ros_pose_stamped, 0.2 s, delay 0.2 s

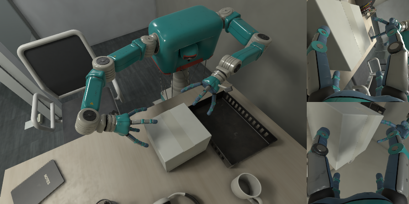R 522 -483 228, 18 80 -57, 42 46 78, 126, tips 0 -73 123, 73 0 123, 0 73 123, -72 0 123. L 510 -239 222, 22 -89 -39, 42 -28 87, 126, tips 0 73 123, 72 0 123, 0 -72 123, -73 0 123. Camera 821 -519 753, -59 17 -79, 41 90 -11
right_pose: {position: {x: 0.5218, y: -0.4835, z: 0.2277}, orientation: {x: -0.233, y: -0.855, z: -0.463, w: 0.023}}
right_gripper: {position: 0.1261}
right_thumb: {thumb_x: 0.0000, thumb_y: -0.0728, thumb_z: 0.1231}
right_index: {index_x: 0.0729, index_y: 0.0000, index_z: 0.1230}
right_middle: {middle_x: 0.0000, middle_y: 0.0732, middle_z: 0.1228}
right_ring: {ring_x: -0.0724, ring_y: 0.0000, ring_z: 0.1233}
left_pose: {position: {x: 0.5101, y: -0.2390, z: 0.2219}, orientation: {x: 0.799, y: 0.241, z: -0.029, w: 0.550}}
left_gripper: {position: 0.1261}
left_thumb: {thumb_x: 0.0000, thumb_y: 0.0727, thumb_z: 0.1232}
left_index: {index_x: 0.0723, index_y: 0.0000, index_z: 0.1228}
left_middle: {middle_x: 0.0000, middle_y: -0.0725, middle_z: 0.1232}
left_ring: {ring_x: -0.0728, ring_y: 0.0000, ring_z: 0.1231}

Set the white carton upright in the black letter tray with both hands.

right_pose: {position: {x: 0.5242, y: -0.4810, z: 0.2194}, orientation: {x: -0.233, y: -0.855, z: -0.462, w: 0.023}}
right_thumb: {thumb_x: 0.0000, thumb_y: -0.0725, thumb_z: 0.1232}
right_index: {index_x: 0.0726, index_y: 0.0000, index_z: 0.1231}
right_middle: {middle_x: 0.0000, middle_y: 0.0728, middle_z: 0.1226}
left_pose: {position: {x: 0.5133, y: -0.2400, z: 0.2133}, orientation: {x: 0.799, y: 0.241, z: -0.029, w: 0.550}}
left_index: {index_x: 0.0724, index_y: 0.0000, index_z: 0.1228}
left_middle: {middle_x: 0.0000, middle_y: -0.0728, middle_z: 0.1231}
